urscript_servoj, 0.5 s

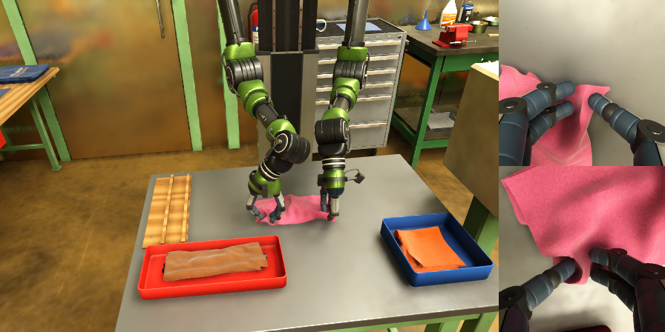R joints -22 24 59 -35 -98 -68, 564 -87 868, 0 3 -100, 0 100 3, 14, tips 0 -16 145, 12 15 147, -12 15 146. L joints -18 7 82 -16 -54 -153, 551 92 868, -3 -1 -100, 100 6 -3, 13, tips 0 15 145, 12 -15 146, -12 -15 147. Torso joints 762. Base. Camera 1372 -87 1560, -84 -5 -54, -3 100 -4
servoj([-0.3882, 0.4168, 1.0231, -0.6147, -1.7018, -1.1796]) # right
rq_move(226) # right
set_thumb([0.000, -0.016, 0.145]) # right
set_index([0.012, 0.015, 0.147]) # right
set_middle([-0.012, 0.015, 0.146]) # right
servoj([-0.3150, 0.1238, 1.4347, -0.2839, -0.9444, -2.6662]) # left
rq_move(229) # left
set_thumb([0.000, 0.015, 0.145]) # left
set_index([0.012, -0.015, 0.146]) # left
set_middle([-0.012, -0.015, 0.147]) # left
set_torso([0.762])
set_base([0.000, 0.000, 0.0000])

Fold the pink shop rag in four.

servoj([-0.3761, 0.4120, 1.0262, -0.6257, -1.6981, -1.1900]) # right
rq_move(179) # right
set_thumb([0.000, -0.031, 0.145]) # right
set_index([0.012, 0.024, 0.147]) # right
set_middle([-0.012, 0.025, 0.146]) # right
servoj([-0.3127, 0.1354, 1.4136, -0.2933, -0.9273, -2.6624]) # left
rq_move(184) # left
set_thumb([0.000, 0.030, 0.145]) # left
set_index([0.012, -0.023, 0.146]) # left
set_middle([-0.012, -0.022, 0.146]) # left
set_base([0.000, 0.000, -0.0001])
